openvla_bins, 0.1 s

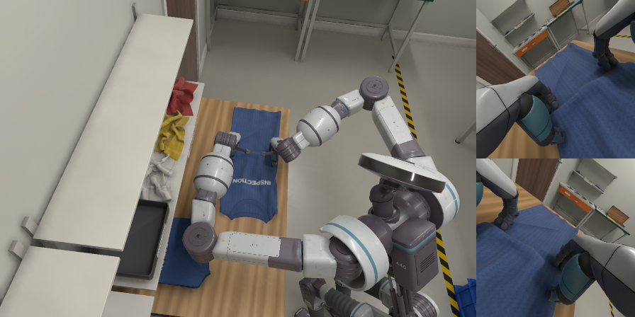R 171 -2 1732, -8 58 81, 1 -81 58, 51, tips 21 23 153, 30 94 154, 6 93 154. L -27 -27 1733, -7 58 81, -18 79 -58, 50, tips 21 -22 153, 30 -93 154, 6 -94 154. Base. Camera 2194, 7 -58 -81

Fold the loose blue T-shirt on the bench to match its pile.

128 128 128 128 128 128 100 128 133 128 128 128 128 128 128 128 128 128 128 128 128 128 101 127 125 128 128 129 127 128 128 128 128 128 128
